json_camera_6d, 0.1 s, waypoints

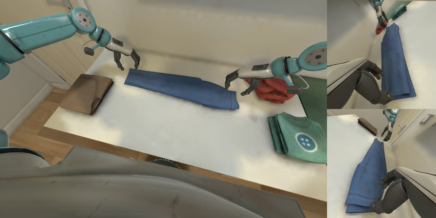R 316 -86 476, 2 48 88, -79 -53 31, 52, tips 15 13 124, 21 81 125, 4 80 125. L -172 -211 546, -1 47 88, -97 21 -12, 52, tips 15 -13 125, 21 -80 126, 4 -81 125. Base. Head 12 62. Camera 453, 0 -47 -88
{"right": {"position": [0.316, -0.086, 0.476], "rotation": [-0.618, 0.697, -0.364, -0.786, -0.534, 0.313], "gripper": 0.052, "thumb": [0.015, 0.013, 0.124], "index": [0.021, 0.081, 0.125], "middle": [0.004, 0.080, 0.125]}, "left": {"position": [-0.172, -0.211, 0.546], "rotation": [0.243, 0.857, -0.454, -0.970, 0.209, -0.125], "gripper": 0.052, "thumb": [0.015, -0.013, 0.125], "index": [0.021, -0.080, 0.126], "middle": [0.004, -0.081, 0.125]}, "base": [0.000, 0.000, 0.000], "head": [0.210, 1.082]}

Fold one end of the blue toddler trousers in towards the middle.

{"right": {"position": [0.318, -0.078, 0.474], "rotation": [-0.476, 0.778, -0.411, -0.879, -0.429, 0.207], "gripper": 0.052, "thumb": [0.015, 0.013, 0.124], "index": [0.021, 0.080, 0.125], "middle": [0.004, 0.080, 0.125]}, "left": {"position": [-0.172, -0.205, 0.545], "rotation": [0.074, 0.880, -0.469, -0.997, 0.072, -0.021], "gripper": 0.052, "thumb": [0.015, -0.013, 0.125], "index": [0.021, -0.080, 0.126], "middle": [0.004, -0.081, 0.125]}, "base": [0.000, 0.000, 0.000], "head": [0.205, 1.074]}
